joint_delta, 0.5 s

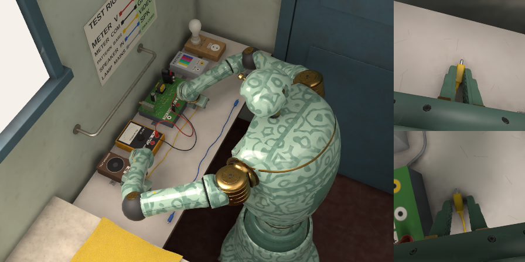R joints 83 20 -96 81 102 -121 9, 536 -178 15, 6 -44 -90, -99 -13 0, 26. L joints 90 49 -110 100 102 -116 16, 456 375 15, -9 54 -84, 99 16 0, 12. Torso joints 257. Base. Camera -267 835 1684, 36 -44 -82, -80 -60 -3

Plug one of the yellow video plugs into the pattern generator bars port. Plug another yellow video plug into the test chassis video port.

R502499500499502499500474 L503501502500499501498488 B500500500
